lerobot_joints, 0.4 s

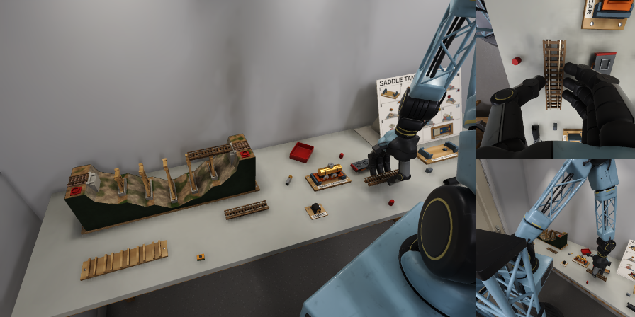R joints 51 36 -3 128 8 16 -41, 354 -401 59, 1 0 -100, 94 -35 1, 32, tips 0 -31 176, 30 23 178, 0 24 178, -30 25 178. Torso joints 608. Camera 81 401 731, 64 -42 -65, -57 -82 -4
{"j1.pos": 51.5, "j2.pos": 35.9, "j3.pos": -2.8, "j4.pos": 128.2, "j5.pos": 7.7, "j6.pos": 15.8, "j7.pos": -40.8, "grip.pos": 21, "thumb_x.pos": 0.0, "thumb_y.pos": -31.5, "thumb_z.pos": 175.8, "index_x.pos": 30.3, "index_y.pos": 22.7, "index_z.pos": 178.2, "middle_x.pos": 0.0, "middle_y.pos": 23.9, "middle_z.pos": 177.8, "ring_x.pos": -30.3, "ring_y.pos": 24.9, "ring_z.pos": 178.0, "t1.pos": 608.0}

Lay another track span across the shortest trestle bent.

{"j1.pos": 43.5, "j2.pos": 25.1, "j3.pos": -5.5, "j4.pos": 130.8, "j5.pos": 6.6, "j6.pos": 24.2, "j7.pos": -34.2, "grip.pos": 12, "thumb_x.pos": 0.0, "thumb_y.pos": -23.3, "thumb_z.pos": 174.3, "index_x.pos": 30.3, "index_y.pos": 18.0, "index_z.pos": 177.0, "middle_x.pos": 0.0, "middle_y.pos": 20.9, "middle_z.pos": 177.1, "ring_x.pos": -30.3, "ring_y.pos": 21.8, "ring_z.pos": 177.2, "t1.pos": 608.0}
